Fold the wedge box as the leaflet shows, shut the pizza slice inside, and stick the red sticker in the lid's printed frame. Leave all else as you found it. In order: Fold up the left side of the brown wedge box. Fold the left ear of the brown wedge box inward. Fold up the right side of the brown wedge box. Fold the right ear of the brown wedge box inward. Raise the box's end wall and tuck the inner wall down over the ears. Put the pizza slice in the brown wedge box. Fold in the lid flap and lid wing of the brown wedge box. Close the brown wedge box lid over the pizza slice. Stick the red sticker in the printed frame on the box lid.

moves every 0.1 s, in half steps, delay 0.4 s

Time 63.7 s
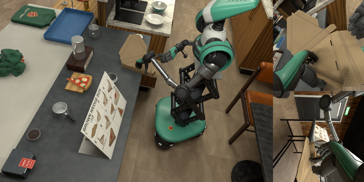C550 R579784574416553493489470405046t515516624i521577626m504577625r487577622l473580610e701762622 L542795553505599486539485409073t513498624i517407624m504413625r488415622l472413609e605770483

R472498547497472492500t500508500i500495500m500495500r500494500l500493500e440524580
R462496565494464489500t500505500i500495500m500495500l500490500e418524599
R460498566492464491500t500504500i500494500m500495500r500494500l500496500
R460496563492464491500t500504500i500494500m500495500r500495500l500496500
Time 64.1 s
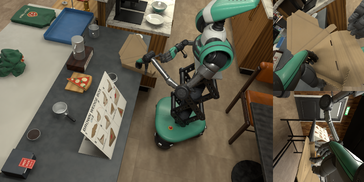C550 R579785574416553493489470405046t515516624i521577626m504577625r487577622l473580610e699763624 L542795553505599486539485409073t513498624i517407624m504413625r488415622l472413609e605770483

R460496561492464491500i500496500
R460496561492464491500t499500500i500499500m500499500
R460498561492466491500t500507499i500496499m500497499
R457508555489470491500t500502500i500499500m500499500
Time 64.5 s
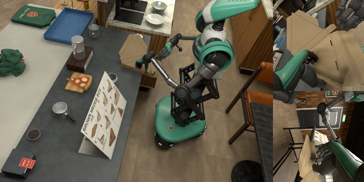C550 R572784585424558471510466406033t515522624i521570626m504571625r487570622l473572610e683766642 L542795553505599486539485409073t513498624i517407624m504413625r488415622l472413609e605770483

R455518545487476491500t501505499i500497499m500498499
R452530527487486491500t500498500i500502500m500501500
R452532509490496494500
R455528487497500497500
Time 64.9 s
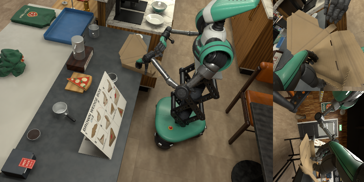C550 R566784596437560451530461413025t515527624i521566625m504567625r488568622l473570610e665768650 L542795553505599486539485409073t513498624i517407624m504413625r488415622l472413609e605770483

R460518473507502501500
R471514466523500504500
R482512466533498505500
R492510469537498506500
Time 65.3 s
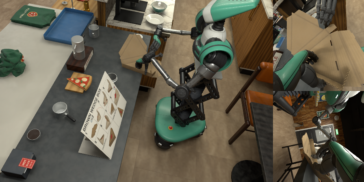C550 R557789600445558440536452420025t515527624i521567625m504567625r488568622l473570610e652770649 L542795553505599486539485409073t513498624i517407624m504413625r488415622l472413609e605770483

R495508472534498506500
R499506483523498504500t500501500
Rt500502500
hold
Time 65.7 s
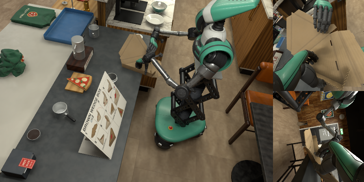C550 R552792594444566450538466414027t515525624i521567625m504568625r488568622l473570610e648769650 L542795553505599486539485409073t513498624i517407624m504413625r488415622l472413609e605770483

Rt500503500
hold
Rt500501500i500496500m500496500r500494500l499495500
Rt500499500
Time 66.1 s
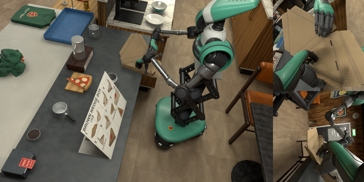C550 R552793591442570459539480410028t515525624i521567625m504568625r488568622l473570610e647768651 L542795553505599486539485409073t513498624i517407624m504413625r488415622l472413609e605770483

Rm500496500r500494500l500495500
Ri500496500m500496500r500494500l500494500
Ri500496500m500496500r500494500l500494500
Rt500501500m500496500r500494500l500494500
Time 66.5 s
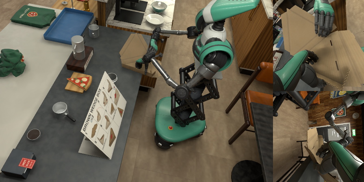C550 R552793591442570458539479410024t515525625i521565625m504565625r487563622l472566610e647768651 L542795553505599486539485409073t513498624i517407624m504413625r488415622l472413609e605770483

Ri500496500m500496500r500494500l500494500
Ri500496500m500496500r500494500l500494500
Ri500496500m500495500l500495499
Ri500496500m500495500
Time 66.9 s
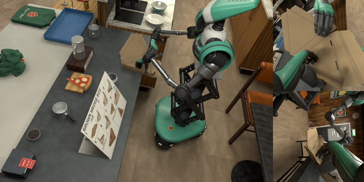C550 R552793591442570458539479410021t515524625i521560625m504560625r487556622l472560610e647768651 L542795553505599486539485409073t513498624i517407624m504413625r488415622l472413609e605770483

Ri500496500m500495500
Ri500496500m500495500
Rt500504500i500497500m500499500l500499500
Rt501512498i500498499m500500499r500498500l500498500
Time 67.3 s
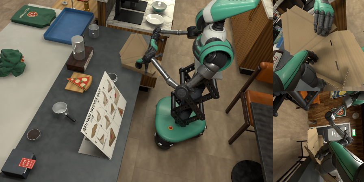C550 R552793591442570458539479410016t515525625i521556625m504555625r487551622l472553609e647768651 L542795553505599486539485409073t513498624i517407624m504413625r488415622l472413609e605770483

Rt502521495i500494497m500498498
Rt503528490i499490495m501495497
Rt503526490i499490495m501495497
Rt503523491i499487495m501494498r500498500l500498500
